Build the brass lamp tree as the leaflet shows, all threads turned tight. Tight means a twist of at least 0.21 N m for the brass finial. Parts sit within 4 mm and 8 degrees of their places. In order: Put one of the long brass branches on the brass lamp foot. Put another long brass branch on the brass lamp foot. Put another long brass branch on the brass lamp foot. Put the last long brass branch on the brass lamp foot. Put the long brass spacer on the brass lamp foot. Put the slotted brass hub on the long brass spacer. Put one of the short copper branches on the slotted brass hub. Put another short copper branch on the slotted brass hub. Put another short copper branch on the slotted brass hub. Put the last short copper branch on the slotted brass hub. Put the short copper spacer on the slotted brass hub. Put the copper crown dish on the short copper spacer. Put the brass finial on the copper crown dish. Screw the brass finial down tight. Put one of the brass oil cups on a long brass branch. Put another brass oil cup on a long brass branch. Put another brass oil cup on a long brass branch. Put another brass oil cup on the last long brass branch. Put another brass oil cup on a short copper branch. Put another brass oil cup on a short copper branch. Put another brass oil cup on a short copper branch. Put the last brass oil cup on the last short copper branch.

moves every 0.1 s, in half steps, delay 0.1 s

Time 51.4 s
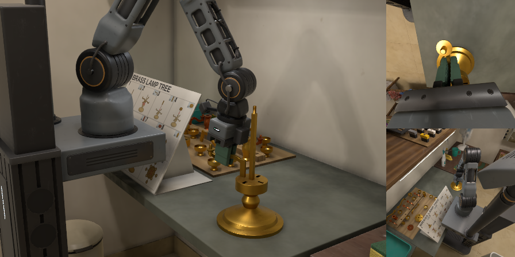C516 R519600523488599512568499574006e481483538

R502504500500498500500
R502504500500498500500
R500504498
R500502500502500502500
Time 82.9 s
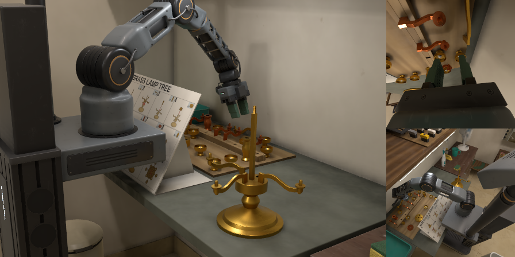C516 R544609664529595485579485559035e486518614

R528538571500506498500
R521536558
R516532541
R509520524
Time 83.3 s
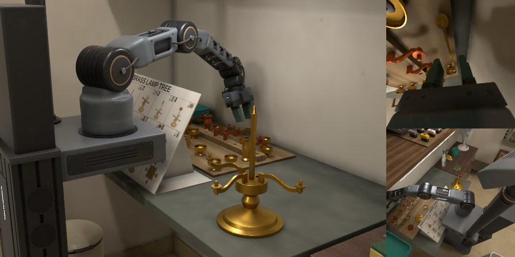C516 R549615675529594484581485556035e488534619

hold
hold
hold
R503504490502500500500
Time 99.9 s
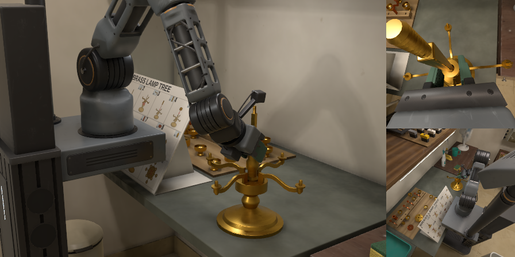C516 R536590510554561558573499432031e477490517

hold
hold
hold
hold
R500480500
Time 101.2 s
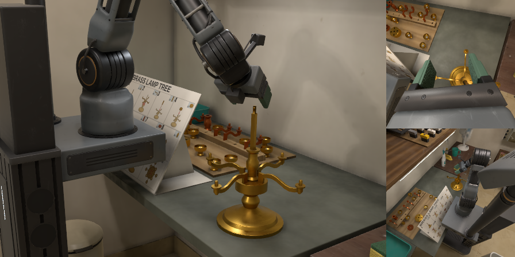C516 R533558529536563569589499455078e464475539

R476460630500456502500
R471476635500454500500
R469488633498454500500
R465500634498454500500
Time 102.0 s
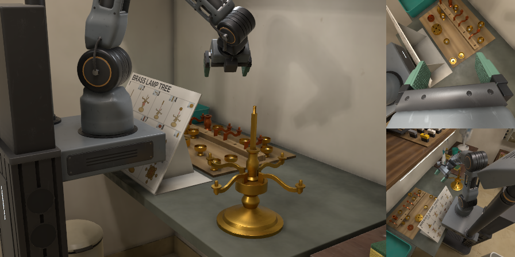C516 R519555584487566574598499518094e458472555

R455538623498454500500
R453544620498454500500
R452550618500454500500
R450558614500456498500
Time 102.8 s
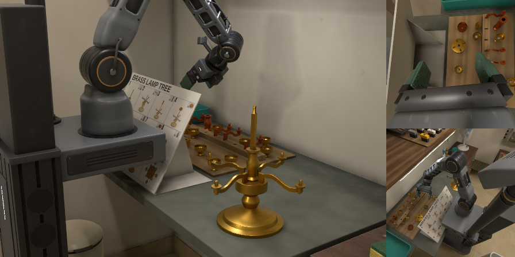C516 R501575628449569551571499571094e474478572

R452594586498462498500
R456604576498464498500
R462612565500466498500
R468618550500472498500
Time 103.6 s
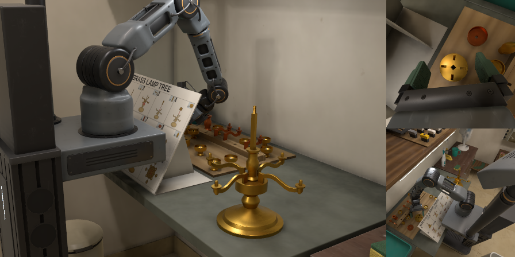C516 R487617651433571524533500594094e490510606

hold
hold
hold
R500510500
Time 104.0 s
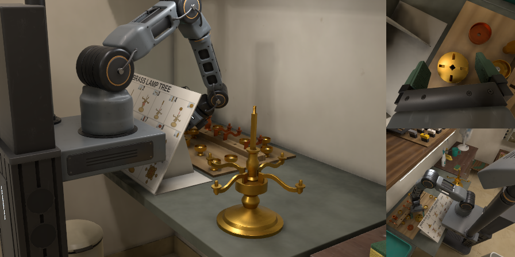C516 R487618651433571524533500594094e490511607

R500522500
R500532500
R500536500
R500532500
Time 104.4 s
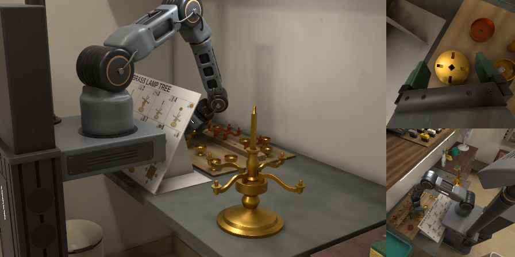C516 R487623651433571524533500594094e491514608

R500524500
R500512500
hold
hold
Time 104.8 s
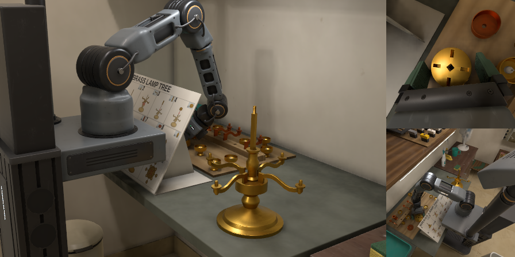C516 R487627651433571524533500594094e492518609

R500500500500500498460
R500500500500500500460
R500500500500500500460
hold
R500500498500500500460
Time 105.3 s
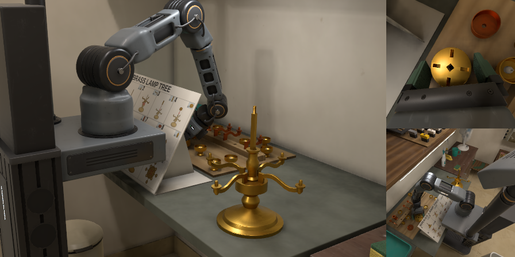C516 R487628651434571524533499594078e492518609

R500500500500500500460
R500500500500500500490
R500500500500500500490
R500500500500500500490
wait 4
R500478498
R503452496500502500500
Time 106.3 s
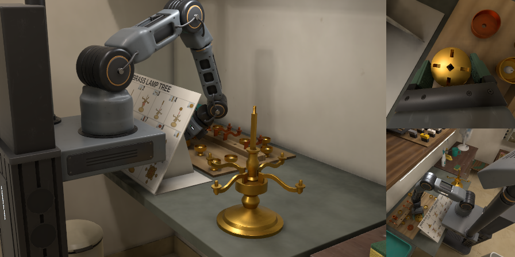C516 R487627651434571524533499594074e492518609

R510416487500506500500
R520392475502510500500
R533384457502512500500
R539388441500514502500
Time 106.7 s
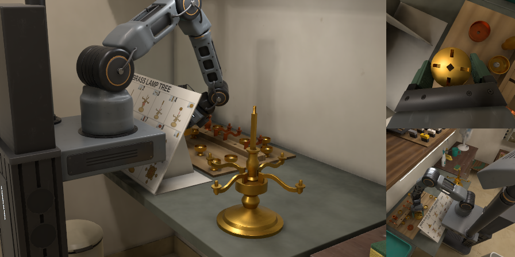C516 R490610647436571527538499592074e488502600

R546396426500516502500
R549404417500516502500
R551414407500516500500
R550422400500518500500
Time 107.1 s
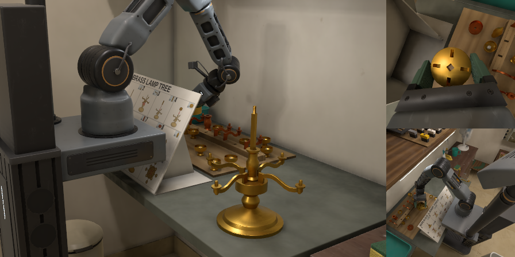C516 R499590632439571534548499588074e485488583

R548428396500518500500
R547434392500518502500
R548440388500520502500
R544444385500520500500
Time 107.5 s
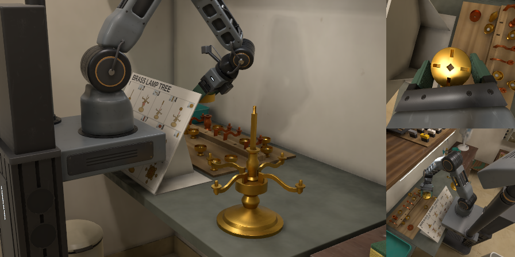C516 R509576610444571542560500580074e480481568

R541448381500520500500
R537452380500520500500
R537454378500520500500
R533456378500520500500
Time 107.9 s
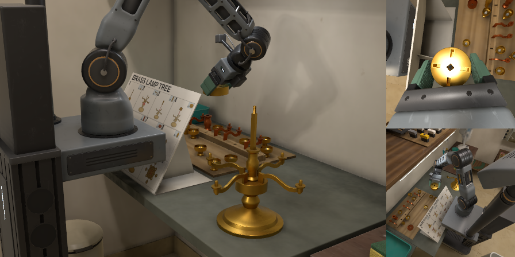C516 R517566585451571550571499570074e476478557

R529460375500520500500
R526464372500520500500
R524466370500520500500
R520468370500520502500
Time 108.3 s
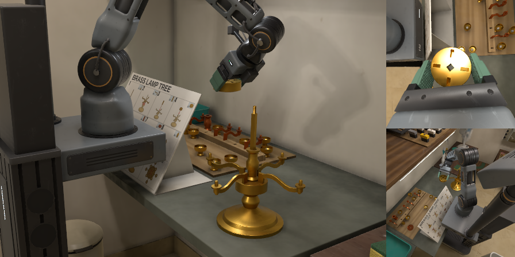C516 R522560563458572556579499561074e474477550

R516470367500520500500
R512474368500520500500
R508478366500520500500
R506482367500518500500
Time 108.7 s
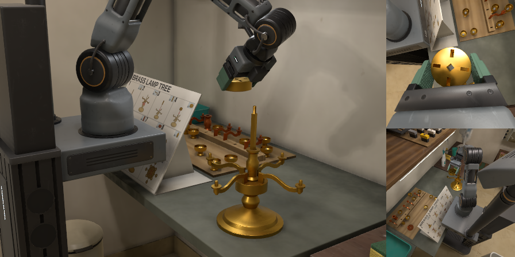C516 R526553533467572562588500547074e476481537

R502484367500518500500
R498488370500518500500
R496498384500516500500
R496506408500512500500
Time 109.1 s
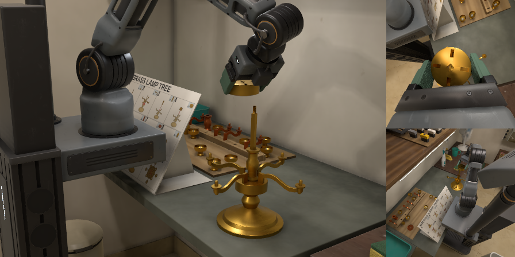C516 R526551506476572565594500535074e479487524

R502512448500510500500
R505514481500508500500
R506508499
hold
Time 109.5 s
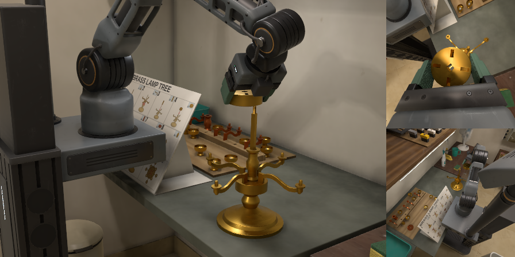C516 R526554497480572567596500529074e480491520

hold
hold
R507496517
R519498535
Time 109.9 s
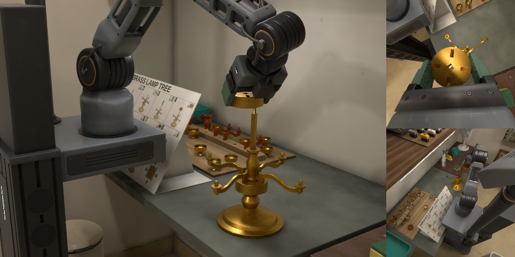C516 R527554497480572567596500529074e480491520

R530500555
R533502562
R523506548
R512512524
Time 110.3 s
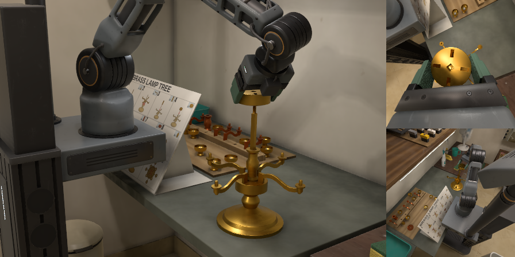C516 R533556509480572567596500529074e482489525

R503522507
R502530500
R500534500
R498538498
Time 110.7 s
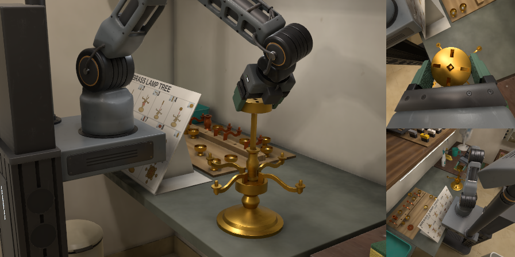C516 R534561510480572567596500529074e483490524

R498556498
R500576498
R500574498
R500560498
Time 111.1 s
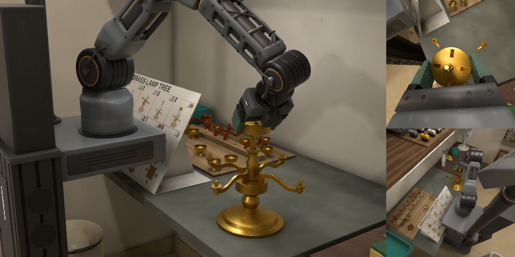C516 R534575510480571567596500529074e487494522

R500538498
R500526500500500500514
hold
R500500500
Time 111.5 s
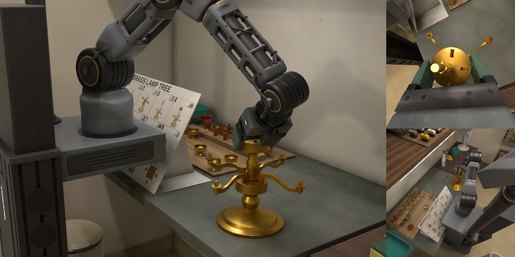C516 R534583510480571567596500529074e490499519

hold
hold
hold
hold
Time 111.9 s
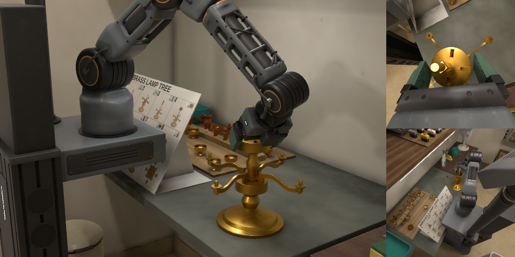C516 R534583510480571567596500529088e490499519

hold
R504486486
R510472471500498500460
R524466461498494500460
R542470464496486497460
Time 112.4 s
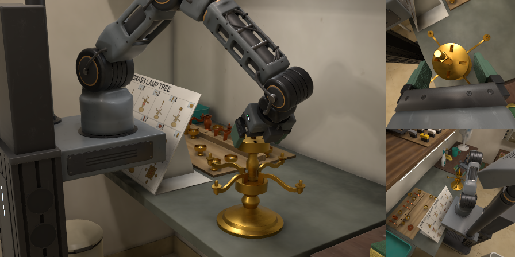C516 R535580506479572567595500530088e490499518

R570478493492476497500
R589488528490468497460
R595498565491460495460
R590504589491458493464
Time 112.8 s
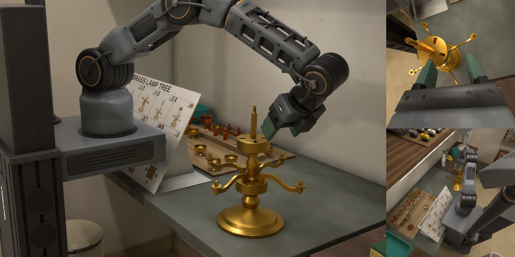C516 R553576509468576556586500550053e501509522

R579510607489456492500
R565514615489454490500
R552520619489452490500
R542522624492452489500
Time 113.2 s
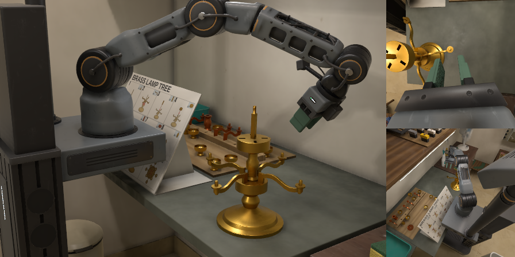C516 R567578532457582537565500576026e510515536

R531524628492452487500
R521524629494452487500
R511526629494450487500
R503530628496450485500
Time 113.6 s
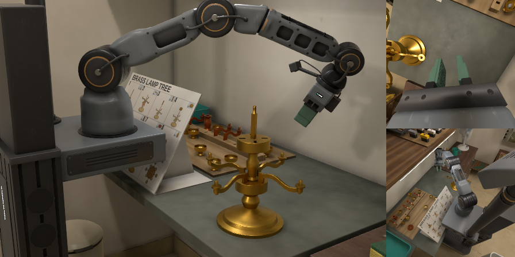C516 R572584558455587517535500594026e514515554

R492530628498452486500
R485532627498454486500
R477534626498454486500
R471536625500454486500
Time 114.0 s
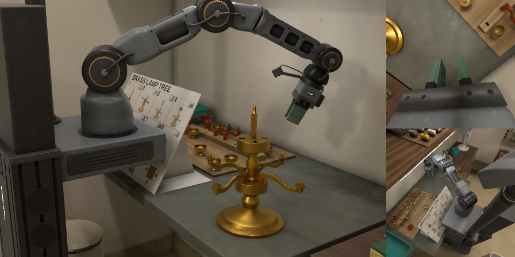C516 R569591585461592500500500600026e511513570

R465538622502456486500
R459542621504458486500
R452546616504460488500
R446552611504460488500
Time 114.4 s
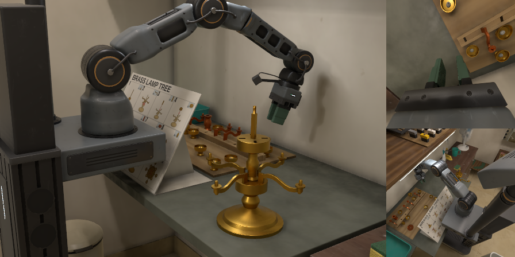C516 R561599611471595491470500595026e506513585

R446560599505464491500
R450564585505468493500
R465560557505476495500
R481548530503486494500
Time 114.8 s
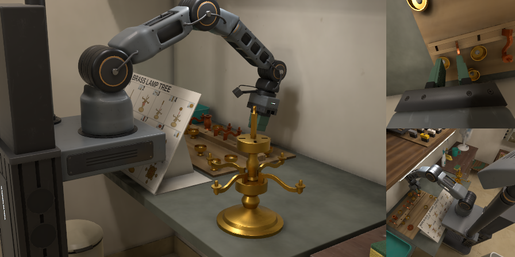C516 R551612628479597488448500586026e502517596

R493528509503494496500
R498508502
hold
hold
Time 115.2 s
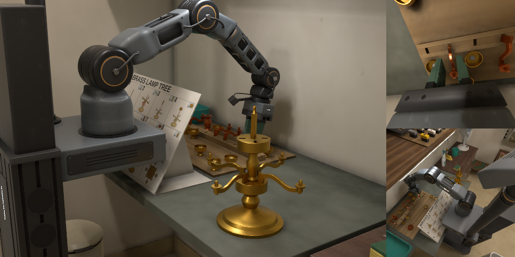C516 R550615630481598488446500584026e502518597

R500510500
R500522500
R500532500
R502534500
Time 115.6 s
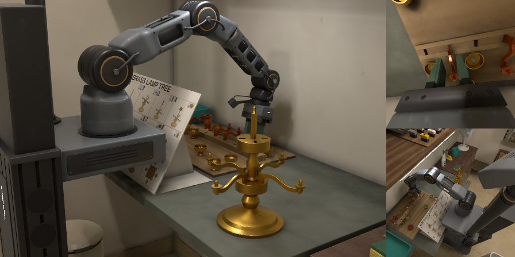C516 R550619630481597488446500584026e503520598

R502530500
R500524500
R500512500
R500504500
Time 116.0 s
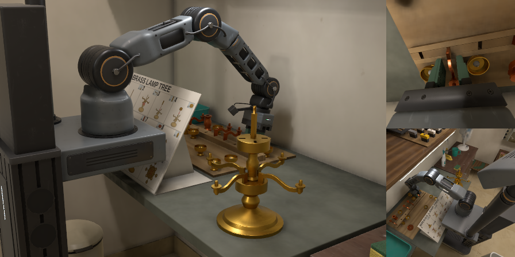C516 R550624630481597488446500584026e504524598

hold
R500500500498498500474
hold
R500500500500500500500
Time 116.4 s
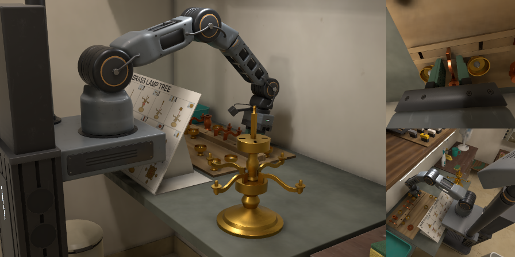C516 R550624630481597487445501584026e504524599

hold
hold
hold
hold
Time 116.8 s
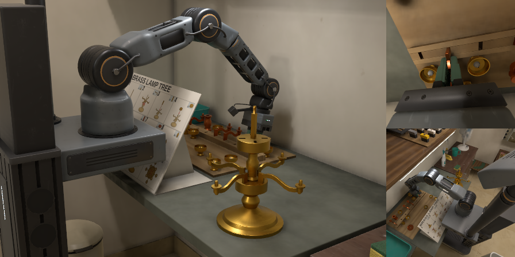C516 R550624630481597488446500584006e504524599

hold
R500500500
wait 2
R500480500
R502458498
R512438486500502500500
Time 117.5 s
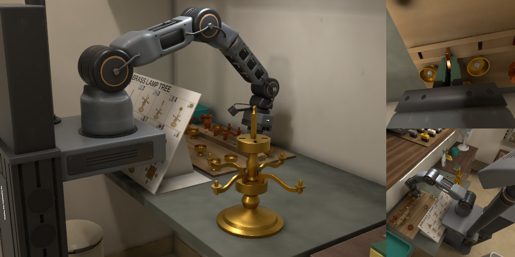C516 R550622630481597488446500584006e503521598

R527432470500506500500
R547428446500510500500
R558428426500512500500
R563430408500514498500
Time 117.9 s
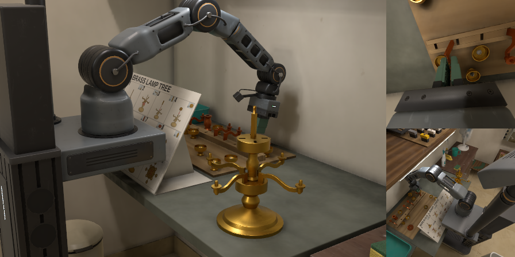C516 R557608622481598489450500587000e504514590

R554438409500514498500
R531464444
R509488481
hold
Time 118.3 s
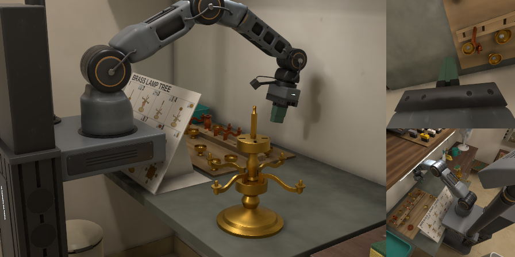C516 R566597607481598491457500590000e506510583

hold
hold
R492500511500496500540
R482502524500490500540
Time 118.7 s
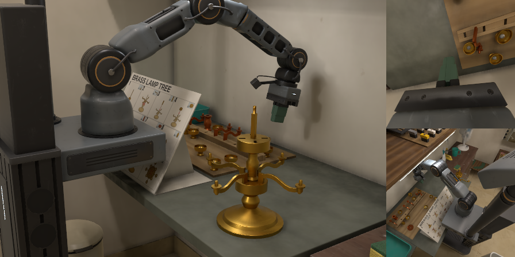C516 R565598607481598490457500590000e506510583

R467516543500480502540
R455534558500472502540
R447550567498468502540
R450554563498468502540
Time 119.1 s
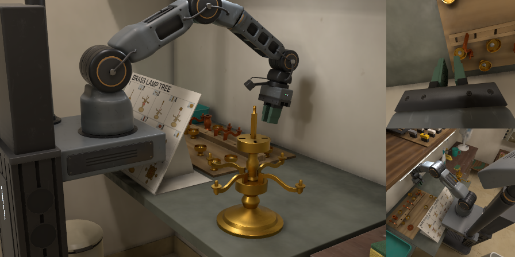C516 R558602617482598487443500582025e503511590

R464550547500476502540
R480538527500484502533
R492520511
hold
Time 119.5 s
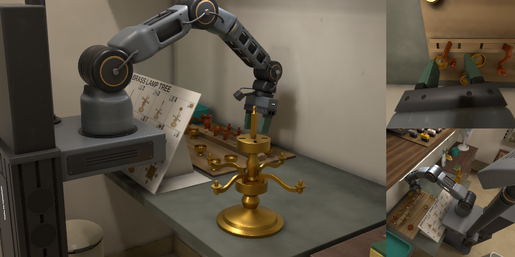C516 R551611626483597483431500572061e502515596

hold
hold
hold
hold
R498510500
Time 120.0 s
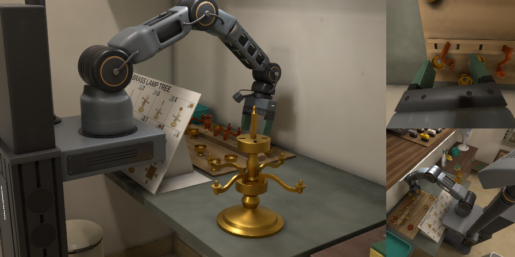C516 R551612626483597483431500572072e502515596

R498522500
R500534502
R502538502
R500534500502500498500
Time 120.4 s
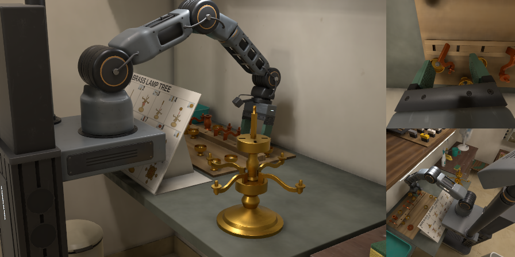C516 R551618626483597483431500572072e503519597

R498526500
hold
R500504500
hold
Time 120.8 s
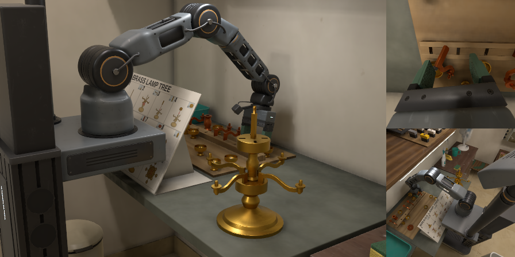C516 R551621626484597484431500572072e504521597

R500500498500500500460
R500500500500500500460
R500500500500500500460
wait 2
R500500500500500500460
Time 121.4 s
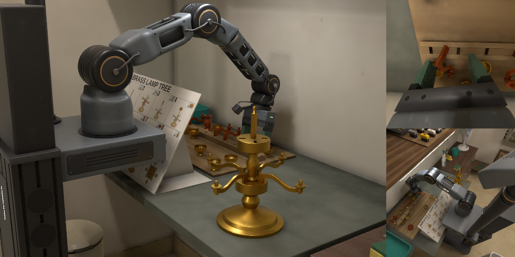C516 R551621626484597484431500572065e504521597

R500500500500500500460
R500500500500500500460
R500500500500500500462
hold
